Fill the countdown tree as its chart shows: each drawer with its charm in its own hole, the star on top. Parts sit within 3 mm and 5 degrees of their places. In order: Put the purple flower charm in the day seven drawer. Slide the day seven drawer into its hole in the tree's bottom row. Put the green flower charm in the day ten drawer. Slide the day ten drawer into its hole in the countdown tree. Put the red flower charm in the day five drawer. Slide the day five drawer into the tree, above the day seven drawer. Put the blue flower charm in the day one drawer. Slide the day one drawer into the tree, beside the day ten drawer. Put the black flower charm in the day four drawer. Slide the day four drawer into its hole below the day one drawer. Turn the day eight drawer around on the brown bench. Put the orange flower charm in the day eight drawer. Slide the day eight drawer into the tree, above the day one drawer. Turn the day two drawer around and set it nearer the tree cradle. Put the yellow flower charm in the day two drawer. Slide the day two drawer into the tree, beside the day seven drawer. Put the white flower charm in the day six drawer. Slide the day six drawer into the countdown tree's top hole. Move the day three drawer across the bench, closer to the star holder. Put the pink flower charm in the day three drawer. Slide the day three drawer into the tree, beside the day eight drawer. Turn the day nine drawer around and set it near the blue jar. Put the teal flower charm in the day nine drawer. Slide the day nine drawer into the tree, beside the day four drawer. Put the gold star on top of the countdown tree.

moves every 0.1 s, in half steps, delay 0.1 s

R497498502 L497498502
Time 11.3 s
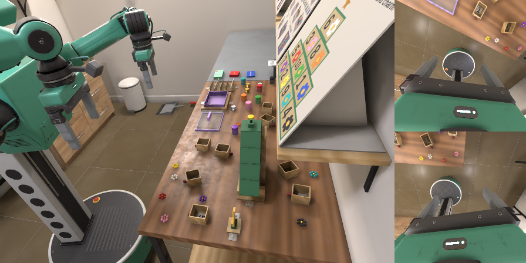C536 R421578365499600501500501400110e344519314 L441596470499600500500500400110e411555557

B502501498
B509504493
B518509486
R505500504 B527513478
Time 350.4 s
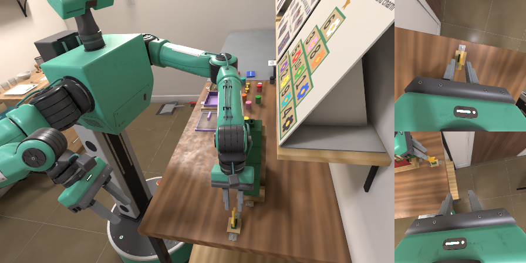C536 R440616335549586488476500403040e322585325 L504652356493596474403500523026e510591463

L499498503e496452486
Le494446487
Re502498499 Le490450485
Le489458488
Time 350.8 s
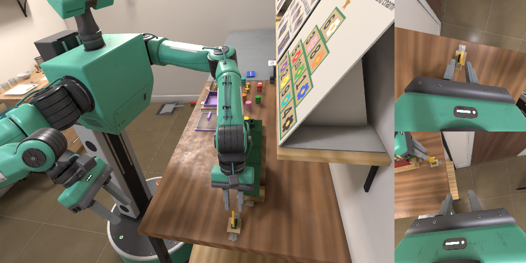C536 R440616334549586488476500403040e322585325 L504652356494596474403500523026e510582462

L502496503
hold
hold
hold
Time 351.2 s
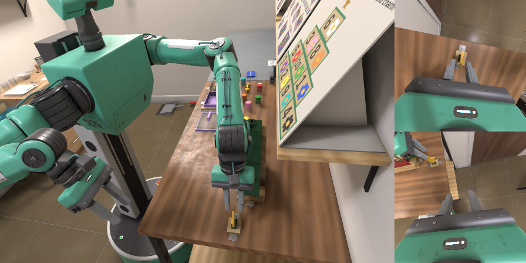C536 R440616334549586488476500403040e322585325 L504652356494596474403500523026e509576461

L498500504
L497508502
L495520503502502499500
L494534502e489518483
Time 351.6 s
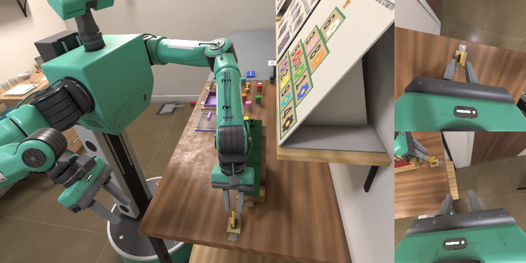C536 R440616334549586488476500403040e322585325 L504653356493596474403500523026e509577461

L494542502
L497534502
L499522503
L499508503
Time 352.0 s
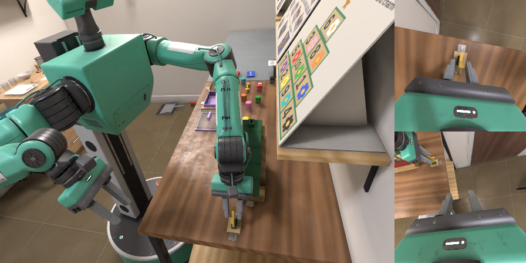C536 R440616334549586488476500403040e322585325 L503662356494597475403500524026e508581459

L498502504500500500474
hold
hold
hold
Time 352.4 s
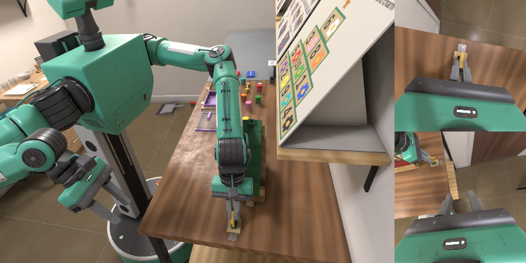C536 R440616334549586488476500403040e322585325 L503663356494597475403500524006e508582459

L498494501
L498484501
L499472503
L498462504
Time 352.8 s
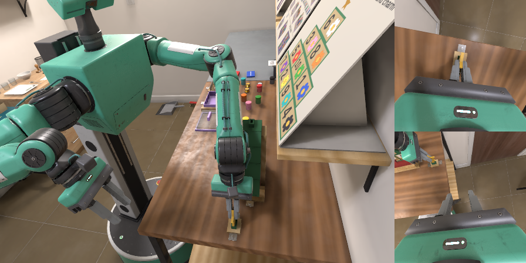C536 R440616334549586488476500403040e322585325 L503661356494597475403500524006e508582459

L497454507
L493434522e511454517
L485418539e518436531
L479406555e524428547
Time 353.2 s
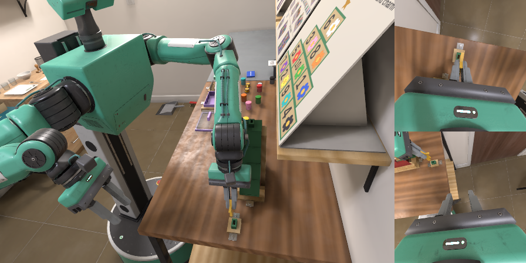C536 R440616334549586488476500403040e322585325 L502649359494597475403500524006e509575462

L471404565e524430554
L470404570e522434558
L471406572e517436561
L485408572e514440565
